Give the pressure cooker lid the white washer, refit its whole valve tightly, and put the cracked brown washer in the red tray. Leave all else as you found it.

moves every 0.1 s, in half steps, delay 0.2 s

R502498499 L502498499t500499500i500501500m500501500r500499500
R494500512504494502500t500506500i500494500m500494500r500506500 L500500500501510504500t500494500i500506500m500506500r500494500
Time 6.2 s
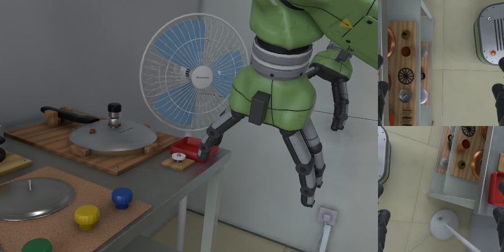C516 R573541439459586470410466526126t518426647i518574647m482574647r482426647e640519401 L526541354506593537586514451126t518574647i518426647m482426647r482574647e593509311

R484500532514482505500t500512500i500489500m500489500r500511500 L495500504500526510500t500488500i500512500m500512500r500488500e491504504
R469502559524466509500t500511500i500489500m500489500r500511500 L489502506499548518500t500489500i500512500m500512500r500488500
R452504582537450512500t500509499i500490499m500490499r500511499 L484504509498570527500t500491500i500511500m500511500r500489500e479498509
R444504588545434513500t500506500i500489500m500489500r500511500 L480504510497584530500t500494500i500511500m500511500r500489500e476494511
R442502579552422513500t500505500i500489500m500489500r500511500 L478502514497592532500t500495500i500511500m500511500r500489500e471492515
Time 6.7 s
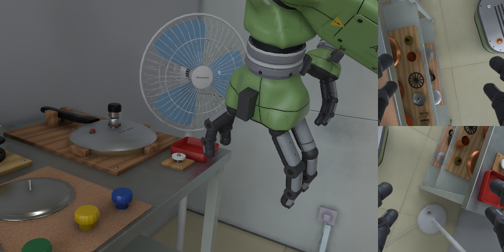C516 R567541451461588475409459499106t518439647i518561647m482561647r482439647e633518410 L524542355506594534563523426105t518561647i518440647m482440647r482560647e590508313

R450500556555414513500t500506500i500488500m500488500r500512500 L478500514499598531500t500495500i500511500m500511500r500489500e471490515
R461500527555412513500t500507500i500489500m500489500r500511500 L480500513499600531500t500493500i500511500m500511500r500489500
R466498508554410512500t500508500i500489500m500489500r500511500 L478498511499600531500t500492500i500511500m500511500r500489500
R467498493552410508500t500508500i500488500m500488500r500512500 L478498514499600528500t500491500i500512500m500512500r500488500
R464498485550410507500t500508500i500488500m500488500r500512500 L478498514498600527500t500491500i500512500m500512500r500488500e471488517
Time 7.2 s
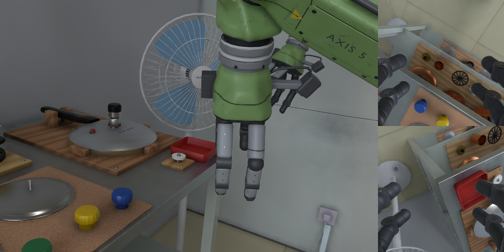C516 R554542464464593489447470421079t518449647i518544647m482544647r482456647e625514418 L518542359507596527476527407079t518551647i518456647m482456647r482544647e583505316

R460498480549408505500t500509500i500489500m500489500r500511500 L478498517498600527500t500491500i500505500m500505500r500495500e470494520
R456498475549408505500t500509500i500495500m500495500r500505500 L476498518498600524500t500492500i500505500m500505500r500495500
R455498467548408504500t500511500i500496500m500496500r500504500 L477496520498602524500t500490500i500504500m500504500r500496500
R459500456547408502500t500501499i500497499m500497499r500503499 L479498519499602521500t500496499i500508498m500508498r500492498
R464496447547408502500t500510498i500481495m500481495r500519495 L480498520497602520500t500483496i500527492m500527492r500473492e474486522
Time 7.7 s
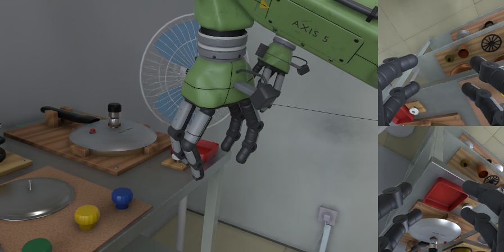C516 R544542460464593500519508402055t518461647i518532647m482532647r482468647e622513415 L512542363506598519411514456057t518539647i518466647m482466647r482534647e577502320

R472496436548408504500t500503500i500499500m500499500r500501500e504506485 L480498520497602520500t500496500i500499500m500499500r500501500e476484521
R477496427548408504500t500504501r500497501 L480498520498602517500t500489498i500509498m500510498r500490498
R484494422548408504500t500501501r500491502 L480494523498602517500t500505502i500487504m500487504r500513504
R487494417547408502500 L481494522498602514500t500504501i500491502m500491502r500509502
R489492413548410501500 L483494523497602512500
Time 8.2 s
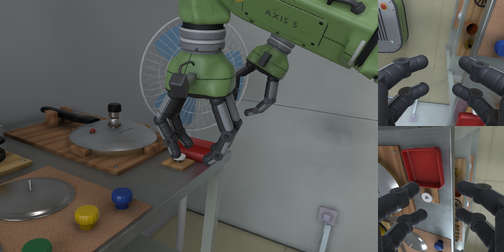C516 R535542442458590509585543469044t518469647i518528646m482528646r482472646e626515407 L505542369505599511416498554031t518525645i518479645m482479645r482521645e570495327

R492492410550410502500 L483492523497602512500
R497492407548410504500 L484490525496604511500e481480525
R500490404548410504500 L484488525494604509500e479486526
R503488402549410505500 L485488524496596508500e481490525
R507488400550410507500 L489490521496586505500e484494522
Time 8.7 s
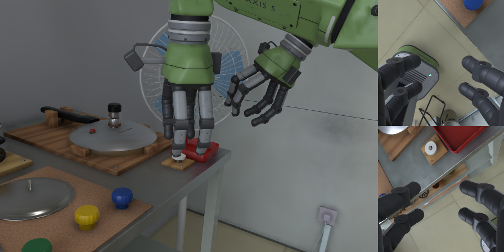C516 R532540421449585511577540550044t518470647i518529647m482529647r482470646e634516402 L501541375503600504485496599046t518531647i518469647m482469647r482531647e565489332

R511488406547416509500 L492492516496566505500e486496518
R513488415543426510500 L494492512497546502500e490496513
R514490432533442507500 L498494507498526501500e493500508
R511492452524460505500
R507494472512478503500 L502498499501502502500
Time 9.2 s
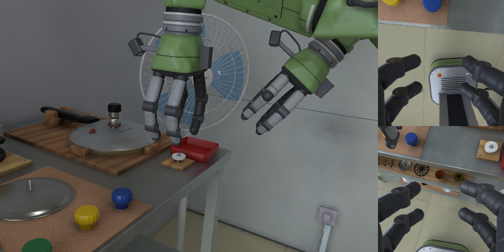C516 R534537396438578504516508598044t518470647i518529647m482529647r482470646e644516400 L498538380500600500546500589046t518531647i518469647m482469647r482531647e561487337

hold
hold
hold
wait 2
L503498498
L505498496
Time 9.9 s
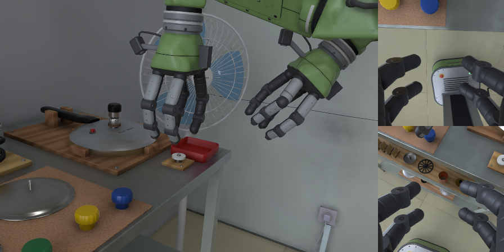C516 R535536392436577501502500600044t518470647i518529647m482529647r482470646e646516401 L497538380500600500548500588046t518531647i518469647m482469647r482531647e561487337

R504498499
hold
hold
R502500499 B501500500
B505497498
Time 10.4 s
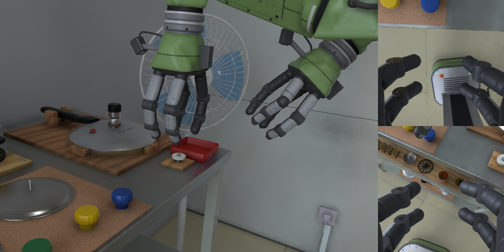C516 R535536392436577501502500600044t518470647i518529647m482529647r482470646e647516401 L498538379500600500548500588046t518531647i518469647m482469647r482531647e562487337

B514493496
R498500501500498500500 B524487493
B533483491
B540478488
L496504508 B546475486
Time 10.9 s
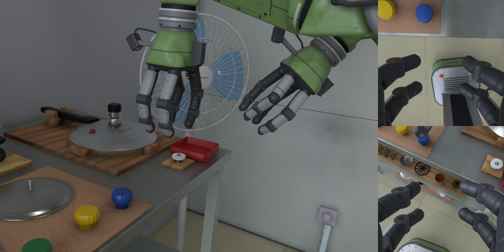C516 R531535398436576502503499600044t518470647i518529647m482529647r482470646e643516405 L494538386499600501549500587046t518531647i518469647m482469647r482531647e557487342

B551472485
B554471485
B555470484
B554470484
R504498499 B553471484
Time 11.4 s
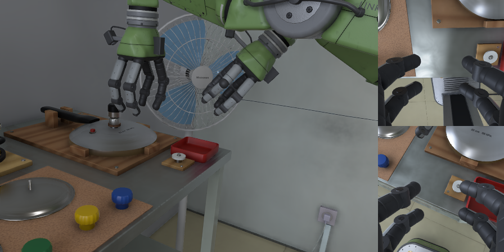C516 R514536427436577505508500600044t518470647i518529647m482529647r482470646e628516427 L476538418500600500554500584046t518531647i518469647m482469647r482531647e539487368

B549474485
B544477487
B537480489
B529484492
B521489494
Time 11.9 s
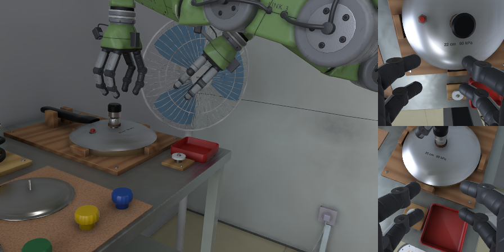C516 R500536457436577508513500599044t518470647i518529647m482529647r482470646e613516451 L461539450500600500558500581046t518531647i518469647m482469647r482531647e521487397

B511494497
hold
hold
hold
hold
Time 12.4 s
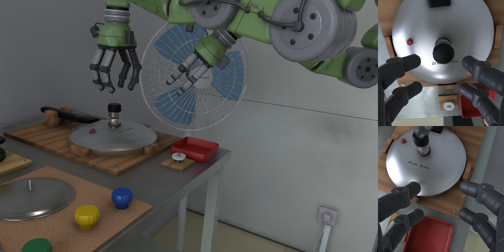C516 R497536465436577509515500599044t518470647i518529647m482529647r482470646e609516460 L458538458500600500559500581046t518531647i518469647m482469647r482531647e516487407

hold
hold
hold
hold
hold
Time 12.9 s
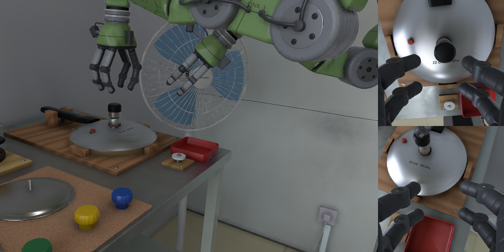C516 R496536465437577510515500599044t518470647i518529647m482529647r482470646e608516459 L458539458500600500559500581046t518531647i518469647m482469647r482531647e515487408

hold
E502501
E519506
E547514
E575522
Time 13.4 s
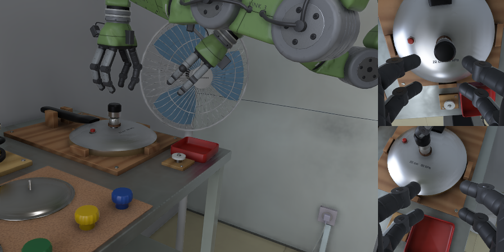C516 R497536465437577510515500599044t518470647i518529647m482529647r482470646e608516459 L458538458500600500559500581046t518531647i518469647m482469647r482531647e515487408

E587526
E576523
E549515
hold
hold
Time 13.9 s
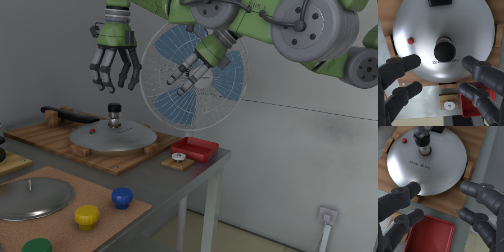C516 R497536465437577510515500599044t518470647i518529647m482529647r482470646e608516459 L458538458500600500559500581046t518531647i518469647m482469647r482531647e515487408

hold
hold
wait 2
L505514496500506500500
L507530495500514500500
L507544495500520500500
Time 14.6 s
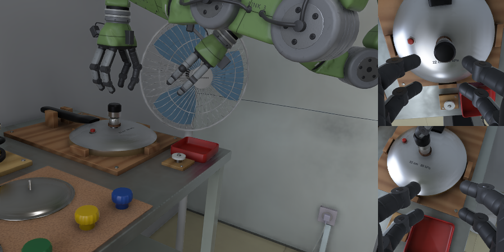C516 R496536465437577510515500599044t518470647i518529647m482529647r482470646e608516459 L458538458500600500559500580046t518531647i518469647m482469647r482531647e516488407

L507548495500522500500
L505550496500524500500
L504548499500524500500
L501548497500522500500
L501546497501520502500
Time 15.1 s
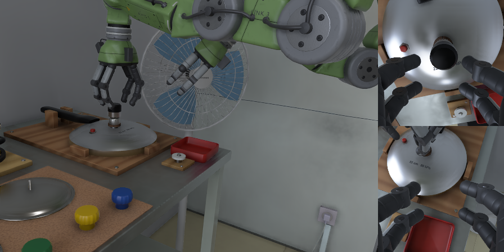C516 R496536465437577510515500599044t518470647i518529647m482529647r482470646e608516459 L459551457500600500574500567046t518531647i518469647m482469647r482531647e517494407

L502536499503516501500
L504526499502512499500
L502512499500506500500
hold
hold
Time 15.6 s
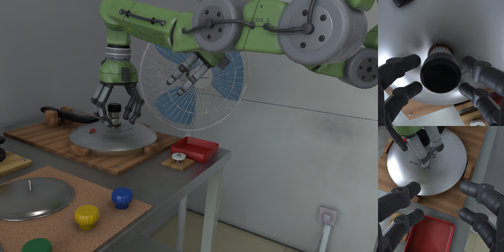C516 R496536465437577510515500599044t518470647i518529647m482529647r482470646e608516459 L459560457500600500583499556046t518531647i518469647m482469647r482531647e517497406

hold
hold
L501498497t500497500i500503500m500503500r500497500
L499498498t500492500i500509500m500509500r500491500
Lt500488500i500512500m500512500r500488500
Lt500488500i500512500m500513500r500487500
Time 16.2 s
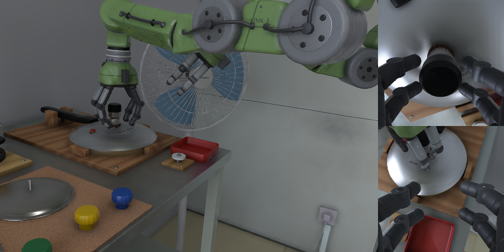C516 R496536465437577510515500599044t518470647i518529647m482529647r482470646e608516459 L459561457500600500583500556040t518528647i518472647m482472647r482528647e517497406

L504498499500494500500t500488500i500512500m500512500r500488500
L504498499500484500500t500492497i500513495m500512495r500488495
L504498500500476500500t500479489i500531483m500528484r500472484
L504500500500472500500t500468480i500545468m500538472r500462472
L505498502501466502500t500467480i500545469
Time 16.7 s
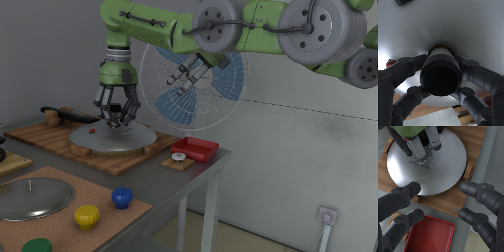C516 R497536465437577510515500599044t518470647i518529647m482529647r482470646e608516459 L459561457500600500579500562022t518519647i518481647m482489644r482511644e517498406

L506496504501458502500t500467480i500545469m500530478r500470478
L507496506500446500500i500545468
L507496508500432500500
L507496512500412500500
L504496516501394502500
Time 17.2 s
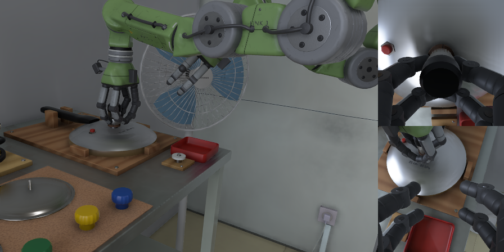C516 R496536465437577510515500599044t518470647i518529647m482529647r482470646e608516459 L460561459500600500549500587019t518517646i518482646m482495640r482505640e518499407

L502496516501386502500
L498496516501384502500
L495496515500382500500
L492496512500382500500
L489496511501382502500
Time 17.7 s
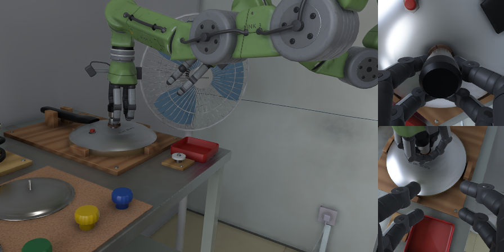C516 R496536465437577510515500599044t518470647i518529647m482529647r482470646e608516459 L460561463500600499446501584019t518517646i518482646m482495640r482505640e516503410

L486496508501384502500
L484494504500384500500
L485496499500382500500
L485496495501382502500
L486496492501384502500
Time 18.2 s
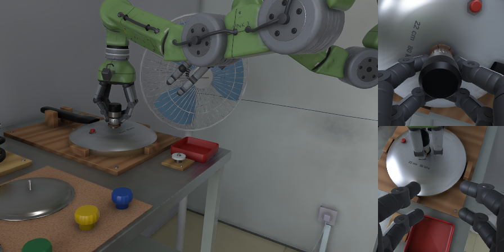C516 R496536465437577510515500599044t518470647i518529647m482529647r482470646e608516459 L456561465501600500400501504019t518517646i518482646m482495640r482505640e513504413

L488496490500384500500
L489496487500384500500
L492496484500382500500
L495496482500382500500
L499496481500384500500
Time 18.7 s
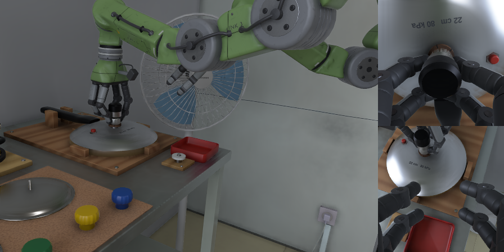C516 R496536465437577510515500599044t518470647i518529647m482529647r482470646e608516459 L453561463500600500448500415019t518517645i518482646m482495640r482505640e510507412

L502496482500384500500
L505496481500382500500
L508496482500386500500
L509496486499404498500
L510496492499426498500t500475487i499537479m500524485r500476485
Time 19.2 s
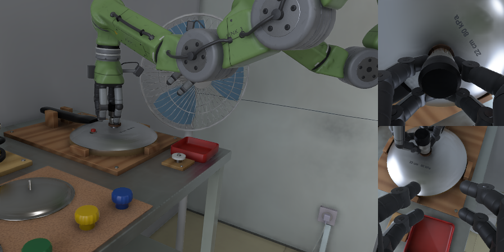C516 R496536465437577510515500599044t518470647i518529647m482529647r482470646e608516459 L453561458500600500558500419019t518517645i518482646m482495640r482505640e511512409

L507496495500460500500t500491497i500514495m500509496r500491496
L504498499500490500500t500501500i500500501m500500501r500500501
Lt500501500i500499500m500499500r500501500
Lt500501499i500499499m500499499r500501499
Lt500501499i500498499m500499499r500501499
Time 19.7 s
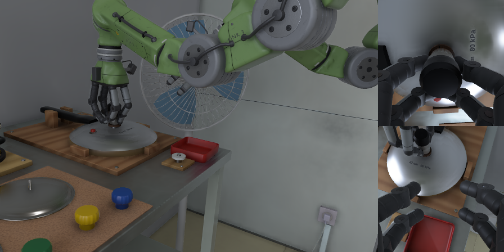C516 R496536465437577510515500599044t518470647i518529647m482529647r482470646e608516459 L454560457500600500582500442023t518520646i518481647m482494642r482506642e512513409

Lt500505500i500495500m500492501r500508501
Lt500507501i500493501m500487504r500513504
Li500495501m500485505r500515505
L501498497500502500500t500502501m500488504r500512504
L499498503500536500500
L494498507500582500500m500496501r500504501
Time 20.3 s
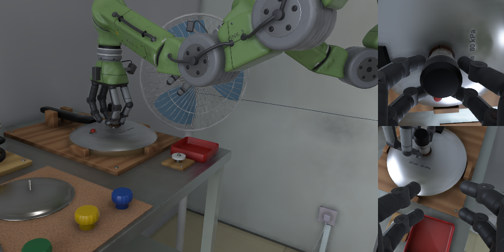C516 R496536465437577510515500599044t518470647i518529647m482529647r482470646e608516459 L454560457500600500581500442037t518527646i518474647m482480645r482520645e512513409

Re498502501 L492498514500610500500e493476509
L495498515500618500500m500498500r500502500
L498498516502618499500
L502500516502618499500m500499500r500501500
L506498517501618502500
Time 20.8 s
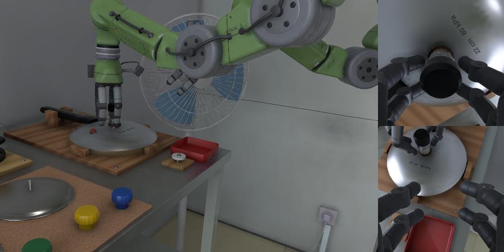C516 R496536465436577510515500599044t518470647i518529647m482529647r482470646e608516459 L452560460500600499524499403037t518527647i518474647m482474646r482526646e510509411

L510498515501618502500
L513498512500620500500
L514498509500620500500
L517498506500618500500
L520500503500618500500
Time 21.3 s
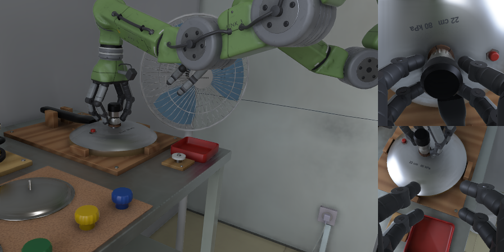C516 R497536465437577510515500599044t518470647i518529647m482529647r482470646e608516459 L454561464500600500419500442037t518527647i518474647m482474646r482526646e511506413

L521500498500618500500
L519498495500618500500
L518498491500618500500
L517498489500618500500
L514500486500618500500
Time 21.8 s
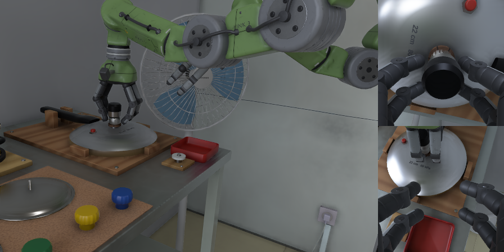C516 R497536465437577510515500599044t518470647i518529647m482529647r482470646e608516459 L458560465500600500410500544037t518527647i518474647m482474646r482526646e515505412

L511498483500620500500
L505500481500620500500
L501498480500618500500
L499500481500618500500
L497498482500618500500
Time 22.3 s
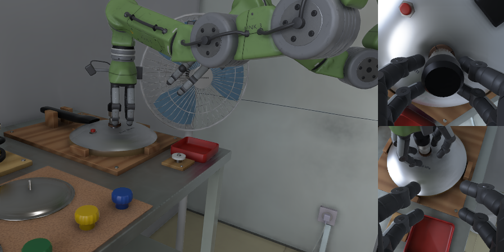C516 R497536465437577510515500599044t518470647i518529647m482529647r482470646e608516459 L461561461500600500497500600037t518527647i518474647m482474646r482526646e517503408

L494500485500606500500
L493498488500590500500t500498500i500502500m500501500r500499500
L495498491500560500500t500492500i500508500m500506500r500494500
L498498494500530500500t500488500i500512500m500512500r500488500
Lt500493498i500510497m500510498r500490498
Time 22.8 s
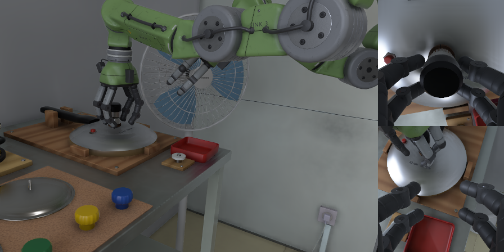C516 R496536465437577510515500599044t518470647i518529647m482529647r482470646e608516459 L459561457500600500578500562035t518525647i518475647m482474646r482526646e517500406

L502498499500498500500t501482492i500525488m500525489r500475489
L505500502500474500500t501471483i500540474m500537477r500463477
L507498506500444500500t500468481i500544470m500536475r500464475
L510496509500418500500t500466480i500545470m500530480r500470480
L509496512500400500500t500466481i500546470
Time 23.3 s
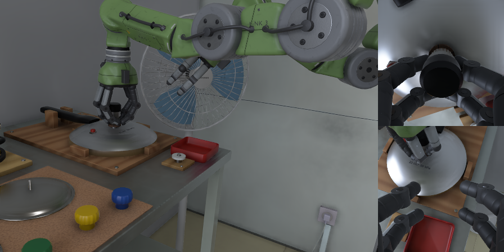C516 R496536465437577510515500599044t518470647i518529647m482529647r482470646e608516459 L459561458500600500575500566020t519518646i518482645m482495640r482505640e517501406

L508496516500388500500
L504496516501386502500t500467482i500545471r500471481
L502496516501386502500t500468482m500528481r500472481
L498496516500386500500t500469483i500544472m500527482r500473482
L494496513500386500500i500543473
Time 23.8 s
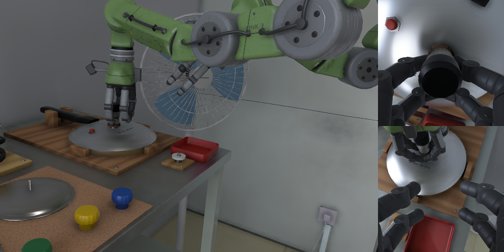C516 R496536465437577510515500599044t518470647i518529647m482529647r482470646e608516459 L461561461500600500491500600019t519517645i518482646m482495641r482505641e517505409

L492496512500386500500t500470484m500526483r500474483
L488496509500386500500
L486496508500388500500i501542474
L484496504501388502500
L485496499501386502500
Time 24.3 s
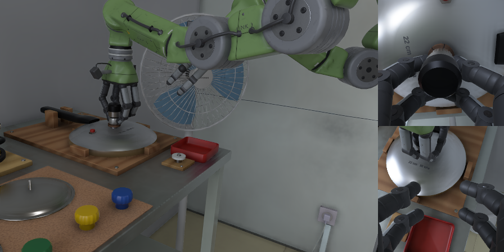C516 R496536465437577510515500599044t518470647i518529647m482529647r482470646e608516459 L459561465501600500414501552019t519517645i518482646m482495641r482505641e514506412

L485496495500386500500
L486496492500386500500
L488496490498386501500
L491496486500386500500
L492496486500386500500t499471485i501542475m500525484r500475484
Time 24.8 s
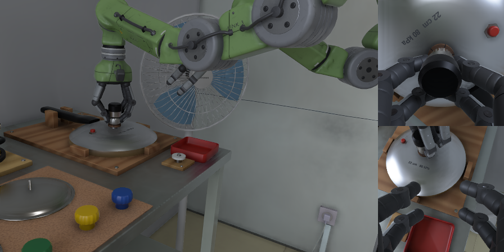C516 R496536465437577510515500599044t518470647i518529647m482529647r482470646e608516459 L454561465500600500417500444019t519517645i518482646m482495641r482505641e511507413

L495496482500388500500i501542475
L497496482500388500500i501542475
L502496482500386500500i501542475
L506496483500386500500i501542475
L509498484500386500500i501542475
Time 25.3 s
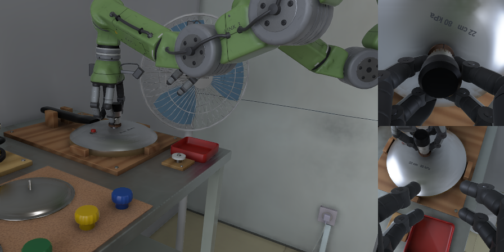C516 R496536465437577510515500599044t518470647i518529647m482529647r482470646e608516459 L452561461500600500505500400019t518517646i518482646m482495641r482505641e510510411

L509498486500400500500i501542475
L509496490499420498500t501474487i501539478m500523486r500477486
L506496493499452498500t500488496i501519493m500511495r500489495
L503496497500484500500t499500500i500500501m500501500r500499500
Lt499501500i500499500m500499500r500501500
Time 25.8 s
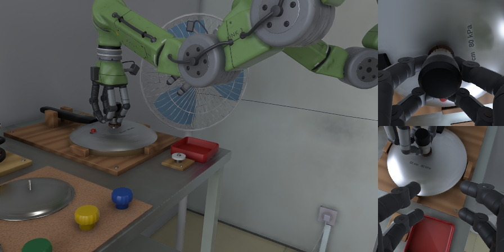C516 R497536465437577510515500599044t518470647i518529647m482529647r482470646e608516459 L454561457500600500580500440020t518517646i518482646m482495641r482505641e512513409

Lt500501499i500499499m500499499r500501499
Lt500501499i500499499m500499499r500501499
Lt500503500i500497500m500497500r500503500
Lt501508500i500493500m500487503r500513503
Lt501506500i500494500m500485504r500515504
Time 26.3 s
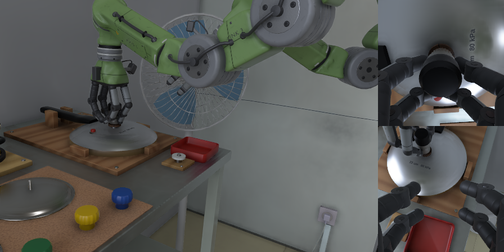C516 R496536465437577510515500599044t518470647i518529647m482529647r482470646e608516459 L454560457500600500581500442026t517521646i518479646m482492641r482507641e512514409

Lt501503500i500497500m500486504r500514504
L500500500500522500500t500500501m500491503r500509503
L496500506500568500500
L492498512500604500500m500497501r500503501
L493498515500616500500
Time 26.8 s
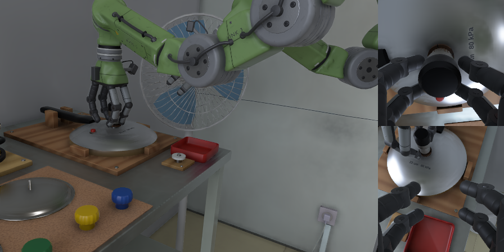C516 R497536465437577510515500599044t518470647i518529647m482529647r482470646e608516459 L453561458500600500567500426037t518527647i518474646m482475646r482525646e511513409

L498498516500618500500
L502498516500618500500
L505498518500618500500
L508498516500620500500
L511498513502620499500
